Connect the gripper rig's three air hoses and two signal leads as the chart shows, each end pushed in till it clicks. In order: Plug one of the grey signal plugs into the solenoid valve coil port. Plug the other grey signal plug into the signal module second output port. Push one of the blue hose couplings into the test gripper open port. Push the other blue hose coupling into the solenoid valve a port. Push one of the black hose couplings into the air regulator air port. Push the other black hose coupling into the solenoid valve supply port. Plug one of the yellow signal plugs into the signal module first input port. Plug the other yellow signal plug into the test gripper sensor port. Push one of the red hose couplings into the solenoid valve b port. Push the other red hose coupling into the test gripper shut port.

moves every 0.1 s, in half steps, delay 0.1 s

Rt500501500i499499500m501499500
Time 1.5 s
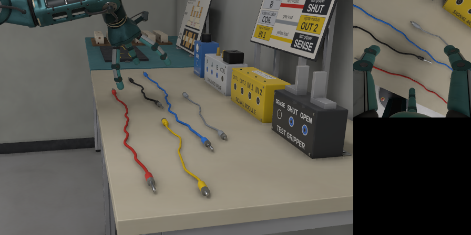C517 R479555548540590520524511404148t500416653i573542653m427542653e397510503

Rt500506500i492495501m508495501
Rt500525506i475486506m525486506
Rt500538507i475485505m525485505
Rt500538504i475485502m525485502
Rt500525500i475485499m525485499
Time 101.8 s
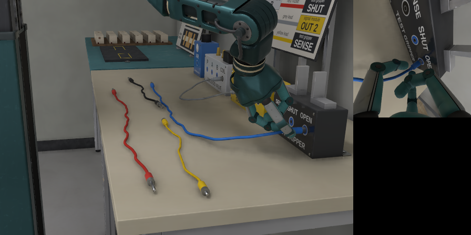C517 R560566452561578511566457439023t500483645i481489599m483510653e489492474

R500498500
R494488499
R487474499
R475456495
R461448499499498498500
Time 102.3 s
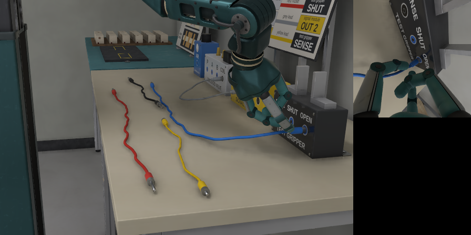C517 R558562451561578511567457439023t500483645i481489599m483510653e487494476

R457462526495490492500
R461484557491480482500
R462500582491478482500
R461506594491480487500
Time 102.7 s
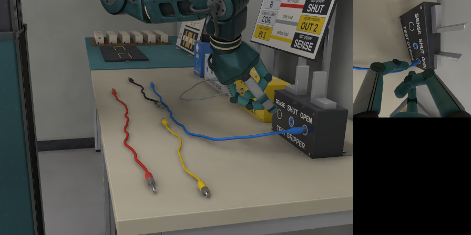C517 R550555459566574513568449448023t500483645i481489599m483510653e476502484

R461506597493482490500
R461504597497480492500
R460502596498480494500
R458502594498480497500
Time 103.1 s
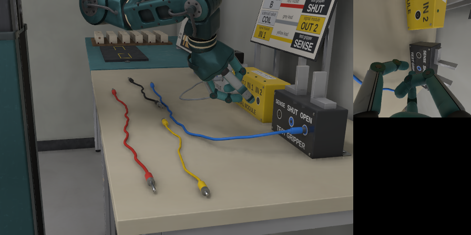C517 R541556480569570520571442460023t500483645i481489599m483510653e462508498

R457500592499480498500
R457500592500480500500
R457500592500480500500
R457500592501478502500
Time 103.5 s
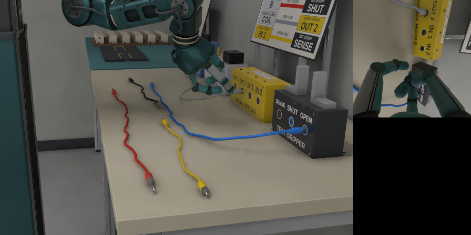C517 R532556500566570529575441471023t500483645i481489599m483510653e450510507

R455500592501476502500
R454500590502476503500
R454498590502476503500
R454498590503474505500
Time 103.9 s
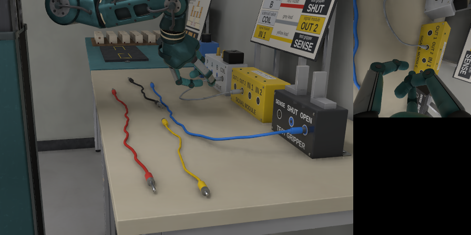C517 R522556521558571539580443485023t500483645i481489599m483510653e439509511

R452498591502474506500
R452500588502474506500
R452500588503474505500
R451500589504472507500
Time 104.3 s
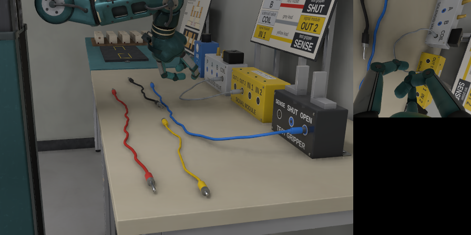C517 R511556540547573550584446500023t500483645i481489599m483510653e433509508

R450500588504472507500
R451502589503472505500
R451504589502472506500
R451506589502470506500
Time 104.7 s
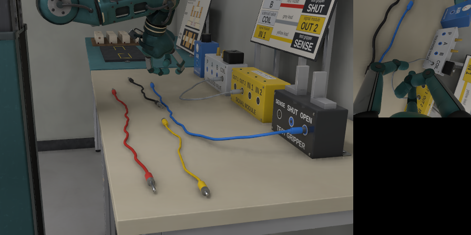C517 R500556560533574559585449516023t500483645i481489599m483510653e434509503

R451510589503470505500
R454516587502470506500
R461530583502468506500
R470544575501468504500
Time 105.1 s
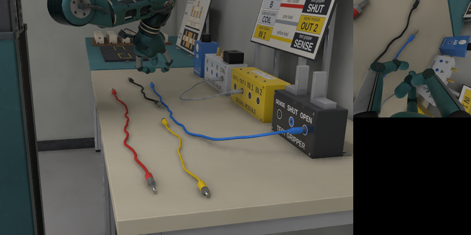C517 R488559579517574565581452534023t500483645i481489599m483510653e443510503

R483546551499480503500
R497540528
R500526512
R501512504
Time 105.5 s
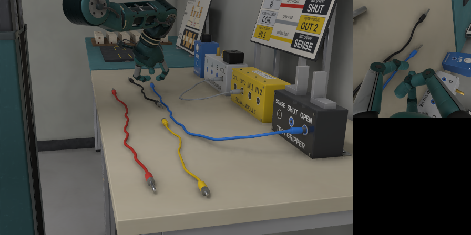C517 R485568589508575566577454544023t500483645i481489599m483510653e450510509

hold
hold
hold
R499506513
R496510524
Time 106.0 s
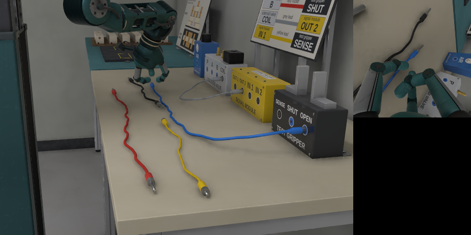C517 R485569589508575566577454544023t500483645i481489599m483510653e450510510

R495512532
R496514534499502503500
R497518528
R499522520500500500500
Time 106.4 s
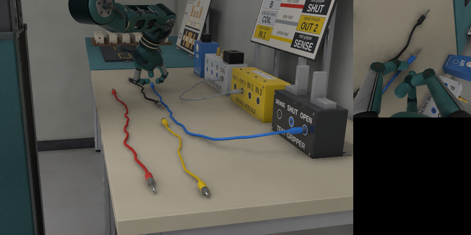C517 R484572595507575566578454543023t500483645i481489599m483510653e453510514

R499520510
R499514503
R500510500
R500508500
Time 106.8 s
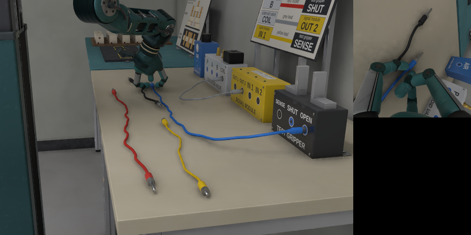C517 R484576598507575566578454543022t500484644i481489599m483510653e455509516

R501508502
hold
hold
Rt500500502m502499500
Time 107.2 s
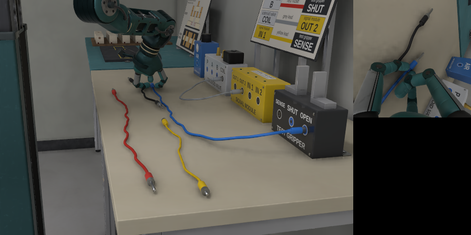C517 R483576598507575566578455543021t500485644i481489599m483510653e455509517

Rt500506503
Rm510494495
Rt500508501m511494495
Rt500510498m510494494
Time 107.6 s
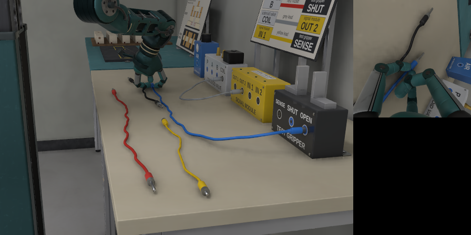C517 R483576598507575566578455543016t500490646i481489599m486508652e455509517

Rt500513495m510494494
Rt500512494
hold
Rm511494493
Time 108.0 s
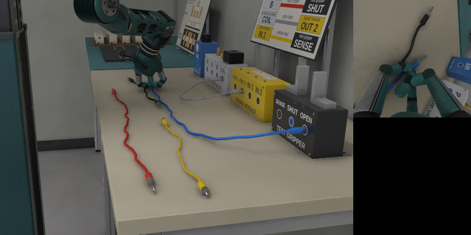C517 R484576598507575566578455543011t500493648i481489599m489507650e455509517

hold
hold
R501496502
R501488502500500500500
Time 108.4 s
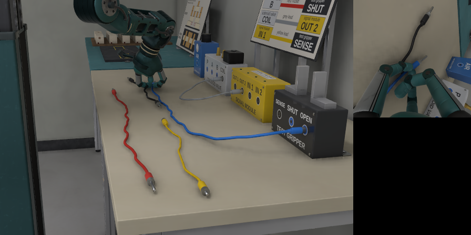C517 R484576598507575566578455543011t500493648i481489599m489507650e455509517

R501478502
R500470500
R500462500500510500500
R503456501500522500500
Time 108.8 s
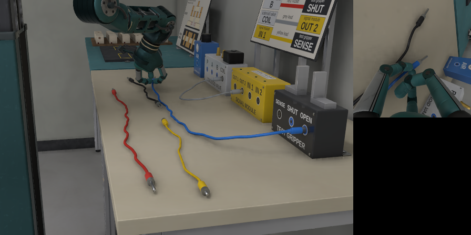C517 R484572598507575566578455543011t500493648i481489599m489507650e454509516

R509452503500534500500
R513450506500540500500
R519456507502544499500
R522470507502546499500
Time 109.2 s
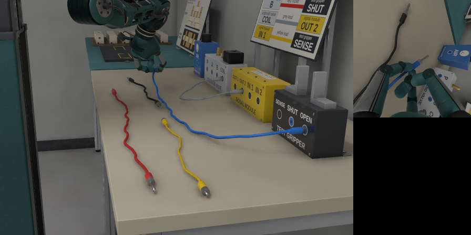C517 R486562599522575562586455525011t500493648i481489599m489506650e452510513

R522482507501546502500
R523492506501546502500
R523498506502546499500
R522502505500546500500
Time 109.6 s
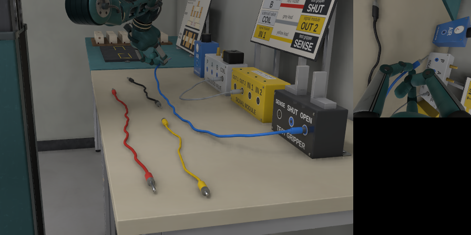C517 R491557600541575551589455494011t500493648i481489599m489506650e451510512

R522506505500546500500
R523510506498546501500
R522514505498544504500
R522516505499544506500
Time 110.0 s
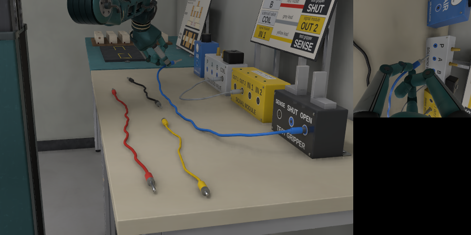C517 R497559601556576533582455464011t500493648i481489599m489506650e452510515

R519520504497544509500
R517522504495540510500
R514526503497524507500
R511530502499510503500
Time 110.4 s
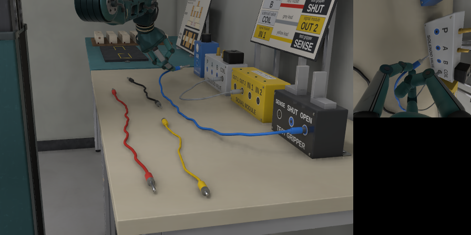C517 R501563601559580512569458441011t500493648i481489599m489506650e454508522

R507524500
R504512499
hold
hold
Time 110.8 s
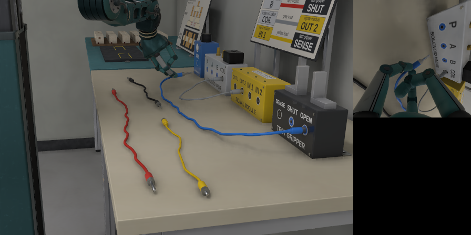C517 R503568601559580509567459438011t500493648i481489599m489506650e455508524

hold
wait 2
R514498503498502504500
R529494508497504509500
R540492510496504512500
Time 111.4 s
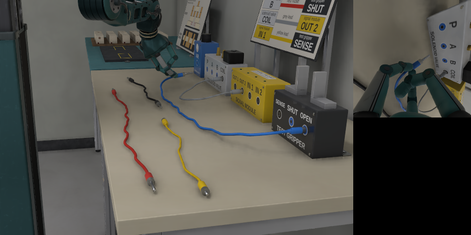C517 R504568601558581509567459438011t500493648i481489599m489506650e456508525

R544492509496506512500
R547492510494508513500
R545492511494508513500
R537494509498504508500
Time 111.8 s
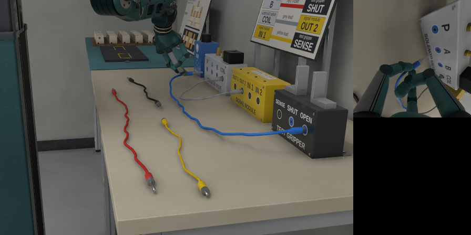C517 R513566603550586504568463437011t500493648i481489599m489506650e463505533

R525498505
R517500504
R511500502
R508498502
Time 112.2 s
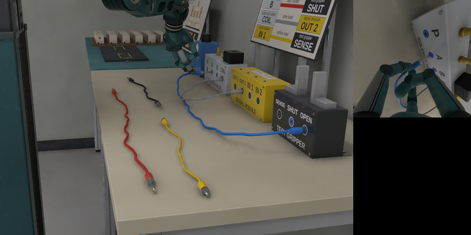C517 R519566605547588502568465436011t500493648i481489599m489506650e468502537

R508500502
R508500502
hold
R503500501
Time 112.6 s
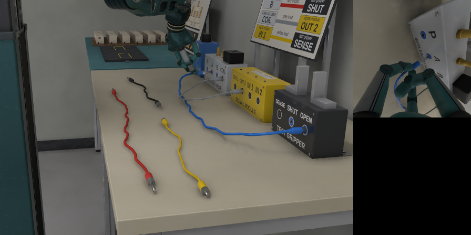C517 R521566605547588502568465436011t500493648i481489599m489506650e469502538

hold
hold
hold
R504500502502500492500
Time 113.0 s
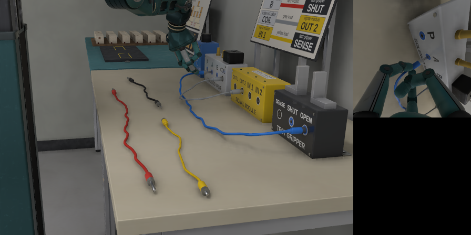C517 R521566605547588502568465436011t500493648i481489599m489506650e469502539

R509500503504500481500
R512500504505500475500
R516498506506500477500
R522498507505500485500
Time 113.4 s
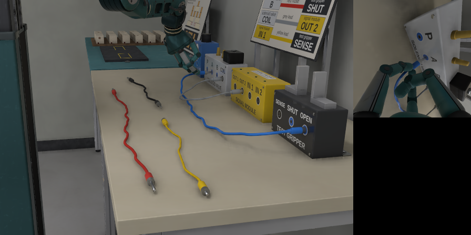C517 R522566606558581504563458435011t500493648i481489599m489506650e466503537

R529498508
R529500508501500497500
R532498508
R537498509
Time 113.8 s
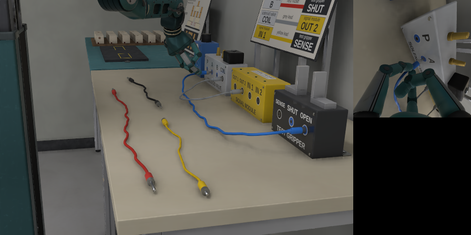C517 R524566606561579505562457435012t500493647i481489599m488507650e466503537

R543498510
R544500509
R545498511
R537500509
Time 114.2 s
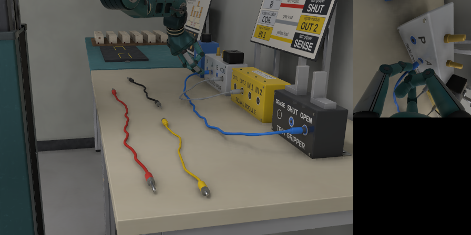C517 R527566607561579505562457434013t500493648i481489599m487507649e468502538

R528498506
R517498504
R506498501
R498500501
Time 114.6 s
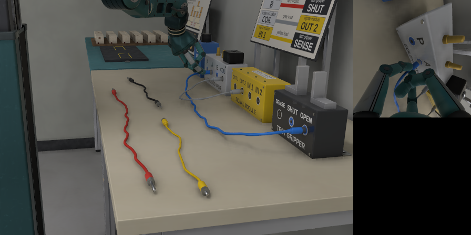C517 R527566607561579505561456434013t500493648i481489599m487507649e468502538

R493500500
R493500497
hold
R496502501
